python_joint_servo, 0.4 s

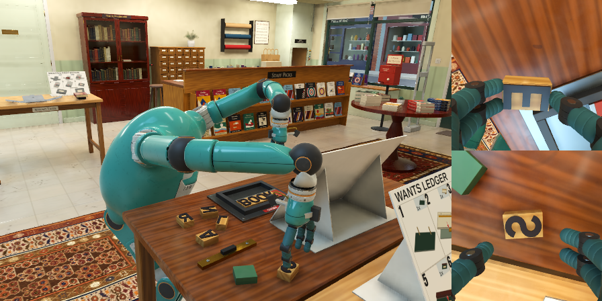R joints 120 73 -88 46 -77 96 107, 622 -474 63, -1 0 -100, 30 96 0, 70, tips 0 -44 146, 12 43 147, -12 43 147. L joints 140 57 -92 102 -65 84 10, 479 71 90, 1 -1 -100, 47 -88 1, 45, tips 0 31 145, 12 -31 146, -12 -31 146. Torso joints 370. Base. Camera 675 -1169 529, -30 90 -30, 95 32 2
right.servo_j([2.096, 1.272, -1.533, 0.800, -1.339, 1.671, 1.860])
right.gripper.move(0.070)
right.move_thumb(0.000, -0.044, 0.146)
right.move_index(0.012, 0.043, 0.147)
right.move_middle(-0.012, 0.043, 0.147)
left.servo_j([2.443, 0.990, -1.599, 1.773, -1.135, 1.468, 0.169])
left.gripper.move(0.045)
left.move_thumb(0.000, 0.031, 0.145)
left.move_index(0.012, -0.031, 0.146)
left.move_middle(-0.012, -0.031, 0.146)
torso.move(0.370)
base.move(0.000, 0.000, 0.000)

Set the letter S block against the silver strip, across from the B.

right.servo_j([2.089, 1.284, -1.531, 0.822, -1.337, 1.666, 1.859])
right.gripper.move(0.064)
right.move_thumb(0.000, -0.039, 0.146)
right.move_index(0.012, 0.038, 0.147)
right.move_middle(-0.012, 0.038, 0.147)
left.gripper.move(0.030)
left.move_thumb(0.000, 0.016, 0.140)
left.move_index(0.012, -0.018, 0.144)
left.move_middle(-0.012, -0.018, 0.144)
